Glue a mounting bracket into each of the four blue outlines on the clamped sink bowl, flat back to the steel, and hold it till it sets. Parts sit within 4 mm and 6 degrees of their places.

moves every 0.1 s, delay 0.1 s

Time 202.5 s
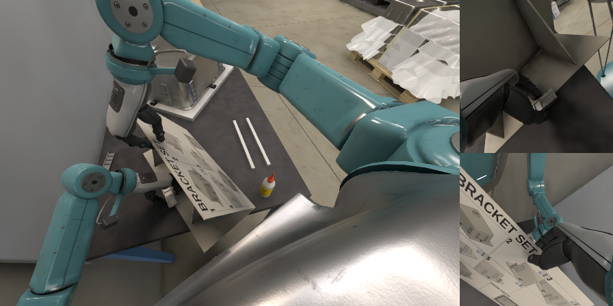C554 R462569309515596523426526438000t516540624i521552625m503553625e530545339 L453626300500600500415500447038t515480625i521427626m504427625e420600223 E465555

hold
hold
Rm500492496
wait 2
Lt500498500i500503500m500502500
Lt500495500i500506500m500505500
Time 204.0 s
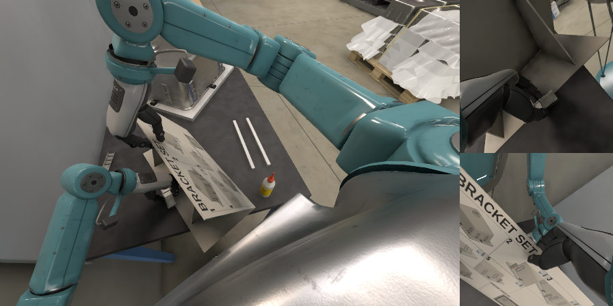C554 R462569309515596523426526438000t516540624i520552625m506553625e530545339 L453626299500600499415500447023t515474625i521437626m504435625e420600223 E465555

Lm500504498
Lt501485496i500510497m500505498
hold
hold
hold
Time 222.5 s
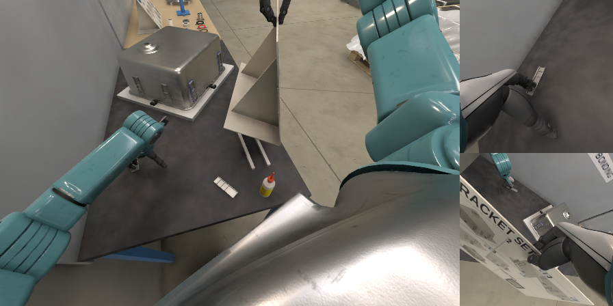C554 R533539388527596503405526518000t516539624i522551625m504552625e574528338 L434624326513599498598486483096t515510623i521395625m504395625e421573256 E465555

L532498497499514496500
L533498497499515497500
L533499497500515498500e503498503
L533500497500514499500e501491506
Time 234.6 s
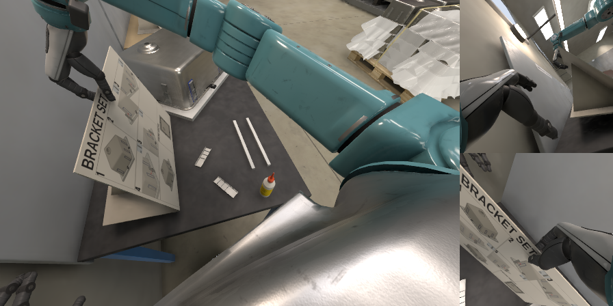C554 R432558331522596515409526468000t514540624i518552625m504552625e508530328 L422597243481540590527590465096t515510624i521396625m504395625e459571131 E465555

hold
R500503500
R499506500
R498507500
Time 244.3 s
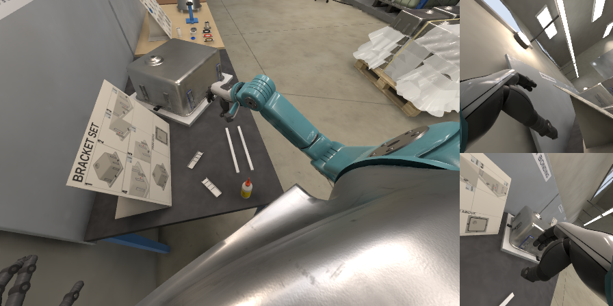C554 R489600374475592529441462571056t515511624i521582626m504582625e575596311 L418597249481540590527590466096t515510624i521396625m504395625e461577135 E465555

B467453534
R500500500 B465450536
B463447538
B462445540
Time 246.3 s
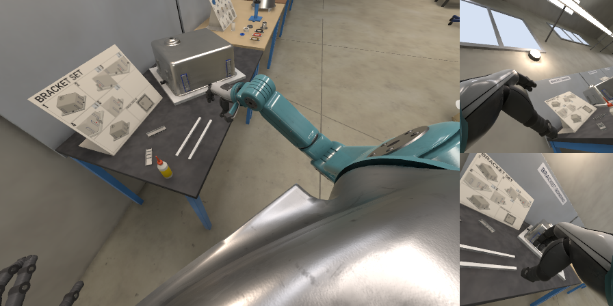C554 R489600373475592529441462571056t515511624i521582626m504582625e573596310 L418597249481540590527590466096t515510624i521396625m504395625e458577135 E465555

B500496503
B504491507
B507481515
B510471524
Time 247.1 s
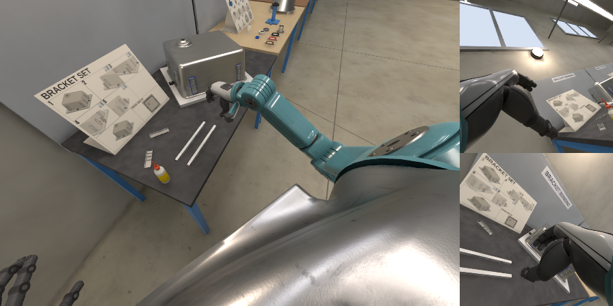C554 R489599374475592529441462571056t515511624i521582626m504582625e574596314 L418597249481540590527590466096t515510624i521396625m504395625e461577137 E465555

B522441549
B523439550
B524439551
B524439551
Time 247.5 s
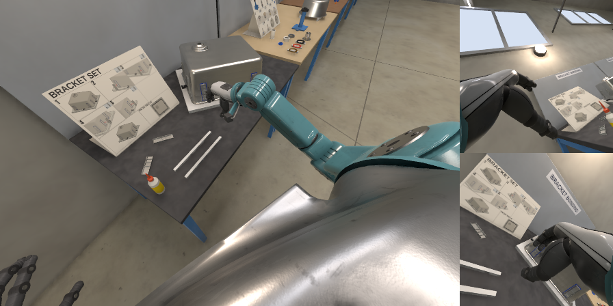C554 R489600373475592529441462571056t515511624i521582626m504582625e573596314 L418597249481540590527590466096t515510624i521396625m504395625e461577137 E465555

B523441549
B521445546
B518450542
B516456537
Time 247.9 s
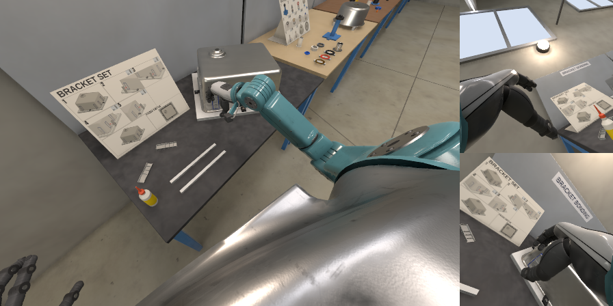C554 R489600373475592529441462571056t515511624i521582626m504582625e573596313 L418597248481540590527590466096t515510624i521396625m504395625e460577136 E465555

B514463531
B511470524
B507479516
B503489509
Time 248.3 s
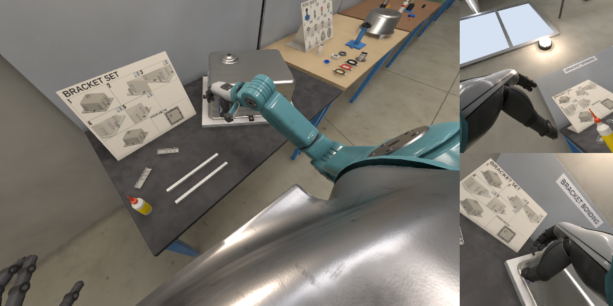C554 R489600373475592528441462571056t515511624i521582626m504582625e573596310 L418597248481540590527590465096t515510624i521396625m504395625e458577135 E465555

hold
hold
hold
hold
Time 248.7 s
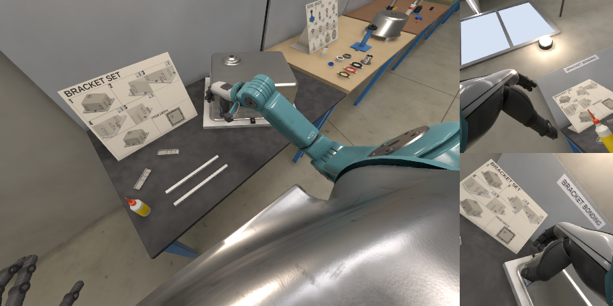C554 R489599373475592529441462571056t515511624i521582626m504582625e573596310 L418597249481540590527590466096t515510624i521396625m504395625e457577135 E465555

hold
hold
E502499
E516497
E544493
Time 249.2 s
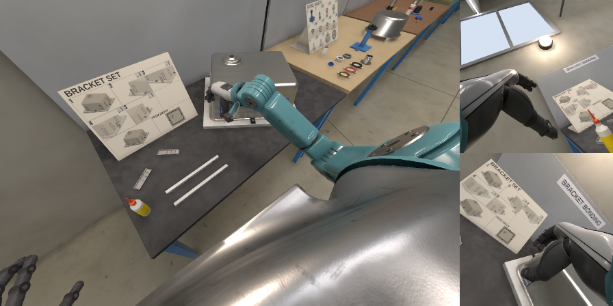C554 R490600373475592529442462572056t515511624i521582626m504582625e573596309 L418597249481540590527590465096t515510624i521396625m504395625e456577135 E465555

E578488
E606484
E621481
E618481
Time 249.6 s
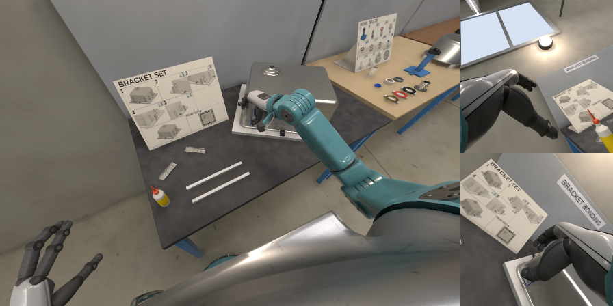C551 R538600368486592536469462587056t515511624i521582626m504582625e594597280 L428598275513540591513590458096t515510624i521396625m504395625e426578155 E485552

E599484
E566490
hold
hold
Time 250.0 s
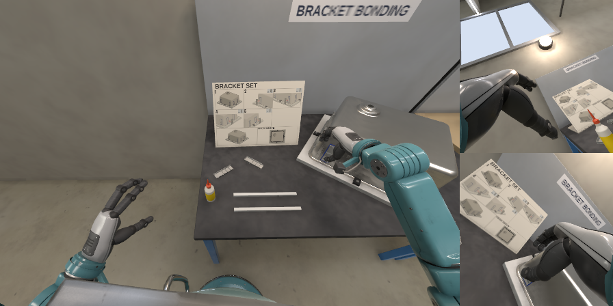C548 R588602342501592538506462592056t515511624i521582626m504582625e605598238 L451599300548540578496590457096t515510624i521396625m504395625e401579191 E508548

hold
hold
hold
hold
L501505503496504496500t500497501i500503501m500501500
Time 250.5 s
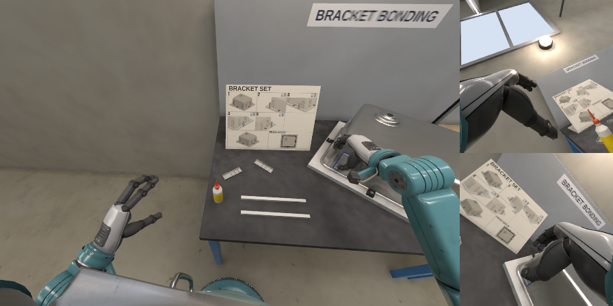C547 R591602339502592538509462592056t515511624i521582626m504582625e606598235 L453599301550540577495590457096t515510624i521396625m504395625e400579193 E510548

L503510507491508492500t500492501i500509501m500506500
L504515512485510489500i500512501m500512500
L506517516481512487500i500503500m500511500
L507517519477512487500t500497500i500502499m500505500
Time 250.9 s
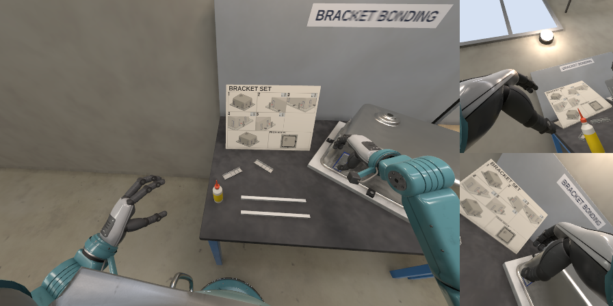C547 R591602339502592538509462592056t515511624i521582626m504582625e606598235 L455605305567545560501580440081t515502625i521406626m504406625e390580205 E510548

L507515520475510488500t500496500i500502499m500502500
L508514520474507490500
L510513521473505491500t500495501i500502501m500503500
L511513521473502492500t500499500i500500501m500501500
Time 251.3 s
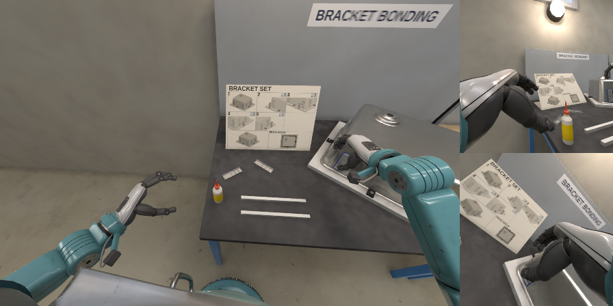C547 R591602339503592538509462592056t515511624i521582626m504582625e606598235 L460612313580550532503550414075t515498625i521408625m504408625e381580223 E510548

L512514520473499492500i500499500
L514517517474493492500i500500499m500499500
L517520513476488491500
L520523506482483489500e562548472
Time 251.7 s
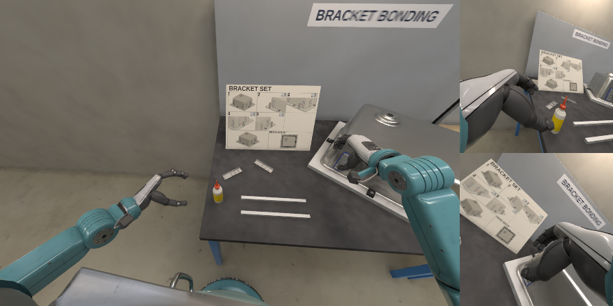C547 R591602339503592538509462592056t515511624i521582626m504582625e606598235 L466619320585549520515513402075t515498625i521409625m504408625e390592226 E510548

L521526499489479489500e576541460
L518524494496480490500e574527459
L514519493501484493500e559512467
L507510495502491497500
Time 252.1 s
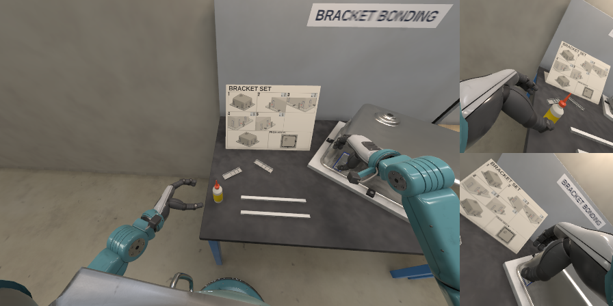C547 R591602339502592538509462592056t515511624i521582626m504582625e605598235 L474629319584538539542500409075t515498625i521409625m504408625e418604211 E510548

L502503498
hold
hold
L510504505t500499500i500504500m500503500
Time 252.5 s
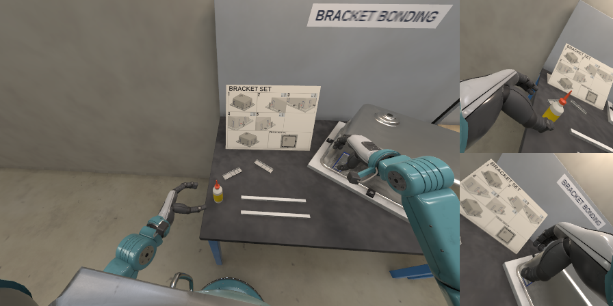C547 R591602339502592538509462592056t515511624i521582626m504582625e606598235 L474630319583538541545500410075t515498625i521409625m504408625e421604210 E510548

L519509509t500496500i500506500m500505500
L523511511i500506500m500505500
L523510511t500496500i500505500m500505500
L521509510t500497500m500504500
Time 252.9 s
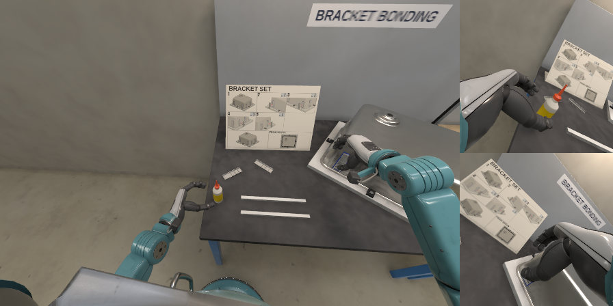C547 R591602339502592538509462592056t515511624i521582626m504582625e605598235 L483634323583538541544500410065t515494625i521415625m504414625e430608214 E510548

L518508509t500496500
L513505506
L508503504i500502500m500501500
L504502502500500499500t500494500i500505500m500503500
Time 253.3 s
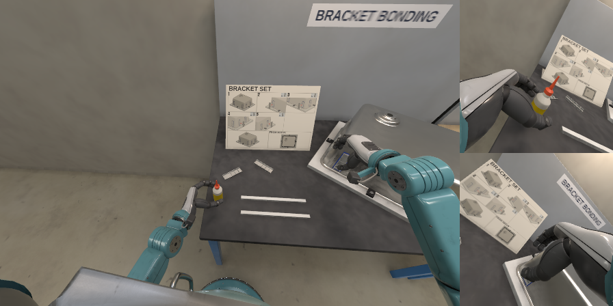C547 R591602339502592538509462592056t515511624i521582626m504582625e605598235 L489636326583538541544500410059t515491625i521417625m504416625e436610217 E510548

Lt500499500i500500501m500501500
Li500498500m500499500
Li500497500
Lm500499500
hold
Lt500495500i500505500m500505500
hold
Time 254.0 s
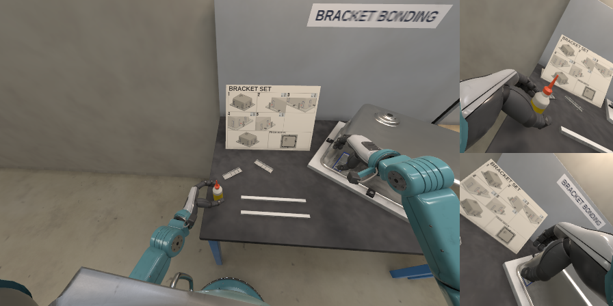C547 R591602339502592538509462592056t515511624i521582626m504582625e605598235 L490636326583537541544500410058t515490625i521417625m504417625e436610217 E510548

Li500505500m500505500
Lt500496500i500505500m500505500
Lt500496500i500505500m500505500
Lt500496500i500505500m500505500
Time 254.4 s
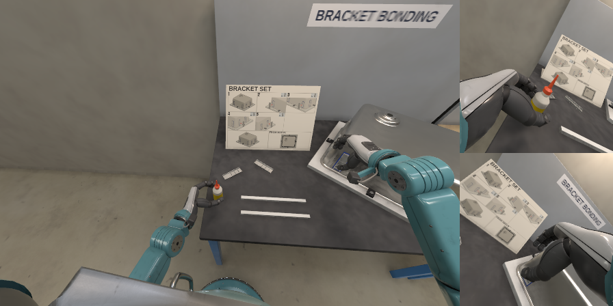C547 R591602339502592538509462592056t515511624i521582626m504582625e605598235 L490636326583537541544500410045t515484625i521424625m504424625e436610217 E510548

Lt500496500i500505500m500505500
Lt500495500i500505500m500505500
Lt500495500i500505500m500505500
Lt500495500i500505500m500506500
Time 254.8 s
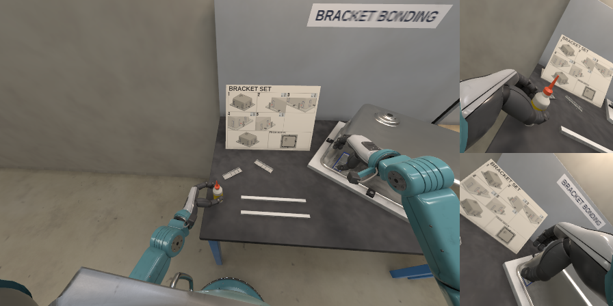C547 R591602339502592538509462592056t515511624i521582626m504582625e605598235 L490636326583537541544500410034t515479625i521430625m504430626e436610217 E510548

Lt500499500i500503500m500501500
Lt500495499i500502499m500501499
Lt500490498i500504499m500502499
Lm500503499
Li500506499m500504499
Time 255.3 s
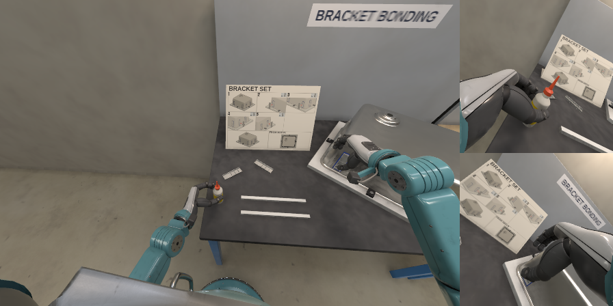C547 R591602339502592538509462592056t515511624i521582626m504582625e605598235 L490636326583537541544500410031t515477625i521432625m504431626e436610217 E510548

hold
hold
R490507503506499501500t500505500i500495500m500495500 L500494500t501491498
R479514505512497501500t500508500m500498500 L500487500
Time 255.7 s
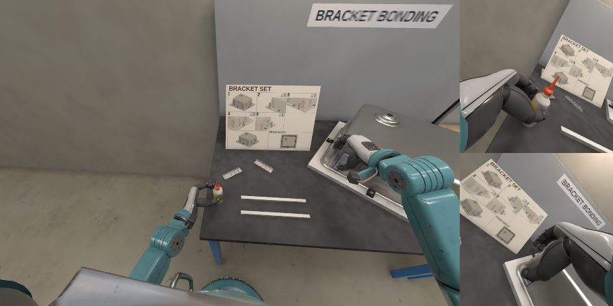C547 R590603340502591541508459591054t515512624i521581626m504581625e604599234 L490636326583537541544500410030t515477625i521433626m504431626e436610217 E510548

R467522507516493502500t500503500i500498500 L500478500
R459527510517489503500t500504500i500497500m500498500 L499472501500502500500
R455529513513485503500t500512499i500491499m500494499 L493472507499510499500
R454528514508482503500t500501500i500498500m500499500 L488475513500519497500
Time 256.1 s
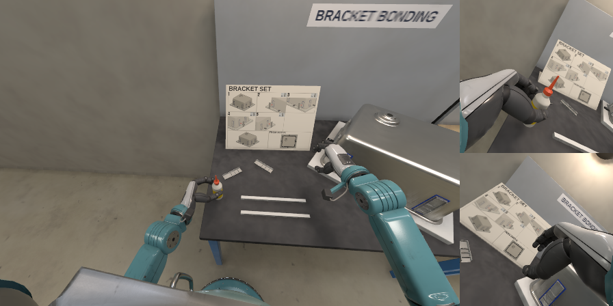C547 R573613345491580559497440580040t516520624i521575625m504577625e595606229 L489625327586537536539499408030t515477624i521433626m504431626e432610220 E510548

R453526515502480502500t500496500i500503500m500501500 L485476515503523495500
R454524514497479500500 L485475514507522494500
R456521512493479499500 L486474511511517493500
R457520512490479498500 L485474510515511492500
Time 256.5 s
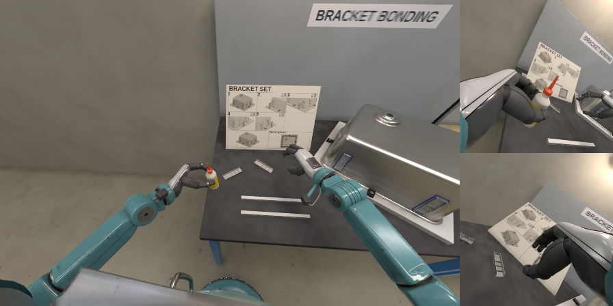C547 R552624351473581552474442577046t515517624i521577625m504578625e601599242 L484614331596527511509507401030t515477624i521433626m504431626e395598247 E510548

R456520512487480495500 L483474508519505491500e458450549
R454520511484482493500 L484472505523501490500e482473525
R450518509482485491500m500499500 L492470499525499490500
R447517509482489488500 L496470496526496490500
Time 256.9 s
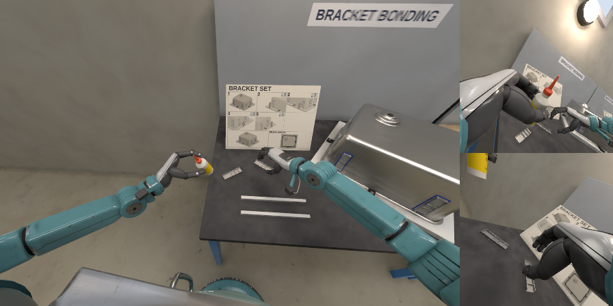C547 R534632354470591529451459577046t515517624i521577625m504578625e601590259 L478603334598512513508533406030t515477624i521433626m504431626e384585259 E510548

R444517507483496486500 L498471495526492490500
R443517505485503484500 L500471494525490491500
R451514503488507484500e441490527 L503470492525487493500
R462510501492509486500 L506468491524485494500
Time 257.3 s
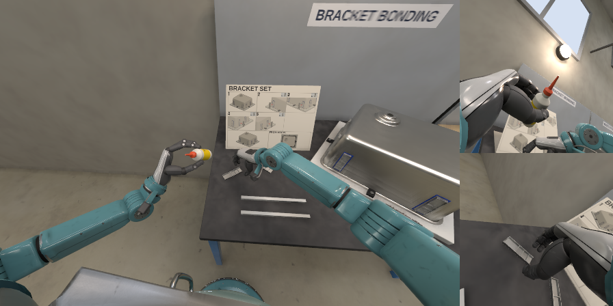C547 R509641356492600503444493583046t515516624i521577625m504577625e573585280 L478587331595490528527567431030t515477624i521433626m504431626e390593255 E510548

R478505500497508491500 L510465489522484495500
R491502500 L513461487521482496500
L518456484517479498500
L522451482512478501500
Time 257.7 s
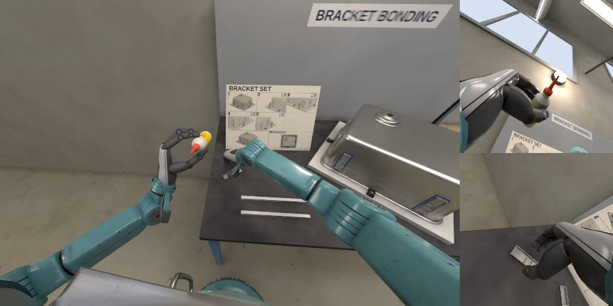C547 R503642356500600500450500587046t515516624i521577625m504577625e564584282 L483570327584474548546581464030t516477624i521433626m504432626e403604248 E510548

L521455483506480503500
L518464486502485503500
L511477491500491503500
L505490496
